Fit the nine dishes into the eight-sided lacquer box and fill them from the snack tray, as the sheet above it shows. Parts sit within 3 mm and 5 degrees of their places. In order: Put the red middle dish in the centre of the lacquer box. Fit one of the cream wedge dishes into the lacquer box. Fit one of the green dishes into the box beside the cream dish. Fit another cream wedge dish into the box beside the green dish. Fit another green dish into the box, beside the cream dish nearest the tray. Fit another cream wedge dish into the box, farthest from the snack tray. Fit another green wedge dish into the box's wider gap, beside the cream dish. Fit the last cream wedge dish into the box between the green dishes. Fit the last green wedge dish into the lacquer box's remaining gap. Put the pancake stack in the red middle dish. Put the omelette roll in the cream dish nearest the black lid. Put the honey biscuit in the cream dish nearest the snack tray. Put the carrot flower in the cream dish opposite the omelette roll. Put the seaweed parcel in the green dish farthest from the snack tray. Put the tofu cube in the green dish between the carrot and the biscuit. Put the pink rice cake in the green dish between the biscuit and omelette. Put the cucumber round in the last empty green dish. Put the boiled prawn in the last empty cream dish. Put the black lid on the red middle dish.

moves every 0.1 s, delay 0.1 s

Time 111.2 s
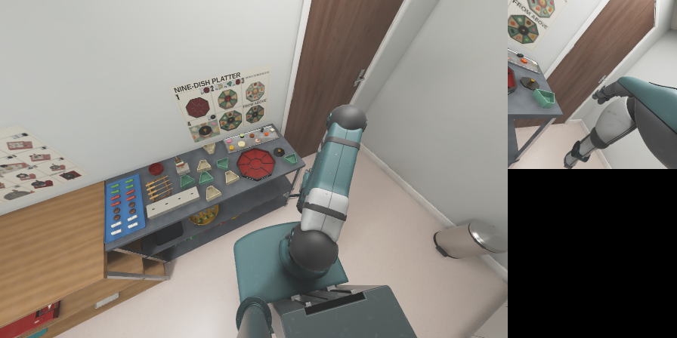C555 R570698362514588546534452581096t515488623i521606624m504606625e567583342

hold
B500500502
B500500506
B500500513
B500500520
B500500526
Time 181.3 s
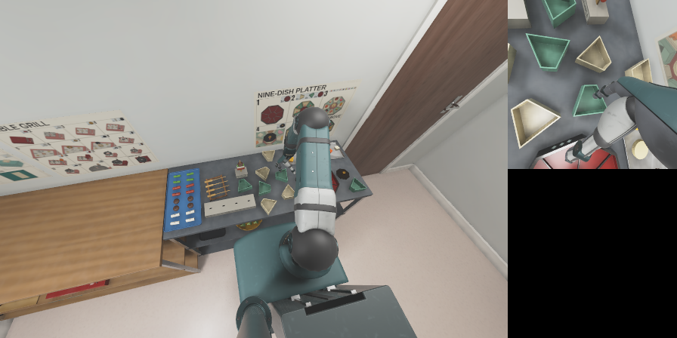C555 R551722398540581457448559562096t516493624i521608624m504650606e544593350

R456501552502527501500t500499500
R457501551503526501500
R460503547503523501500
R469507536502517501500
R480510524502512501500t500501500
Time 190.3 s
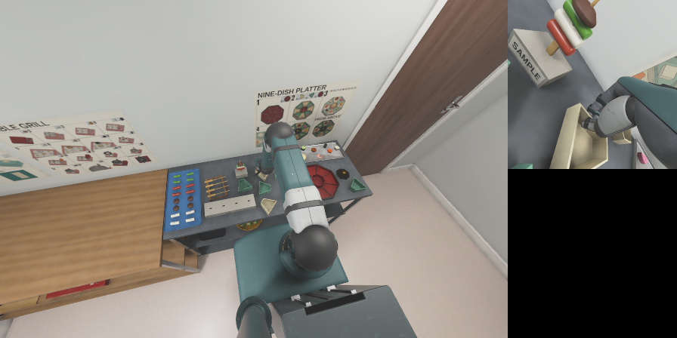C555 R513740410514598513462493592000t516541624i520553625m504552625e525605352

R508468498500502501500
R521469495500505501500
R539478490499509501500
R555490486499512501500
R565499484500514501500
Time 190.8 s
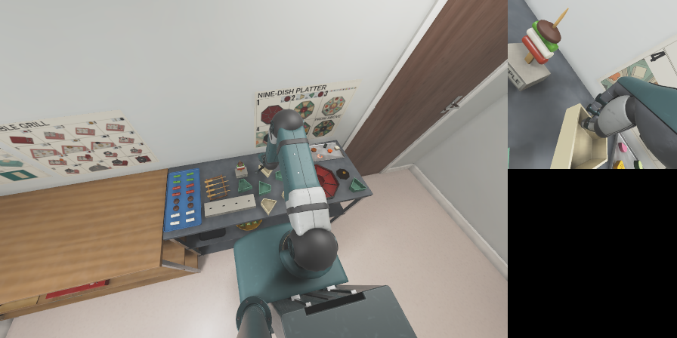C555 R521725408514598512468493595000t515540624i521552625m503552625e530591350

R569502483500515500500
R569502482500515500500
R569502482500515500500
R568502482500515500500
R567502482499515500500
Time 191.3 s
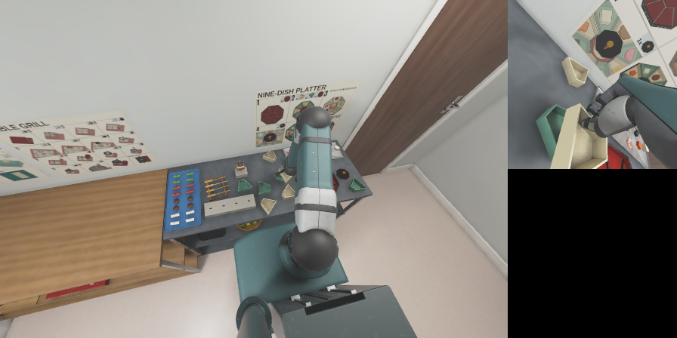C555 R555725399515598509494492600000t515540624i521552625m503552625e550589349

R560502484499513500500
R549501486500511499500
R533501490500507499500
R517500495
hold
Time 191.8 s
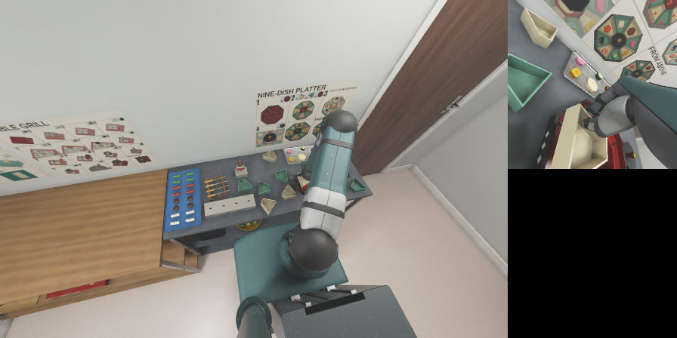C555 R582727392517599505516493598000t515540624i521552625m503552625e567590345

hold
hold
R502502501500498498500
R503506503499496496500
R502511502
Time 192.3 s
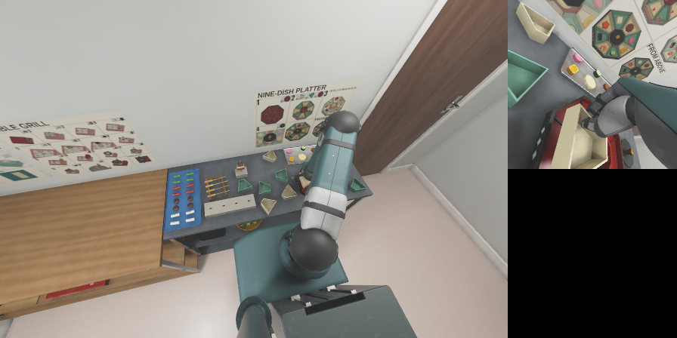C555 R583727392519598505514493599000t515540624i521552625m503552625e567591345

R501515501
R500517500
R500517500
R500514500
R499511499
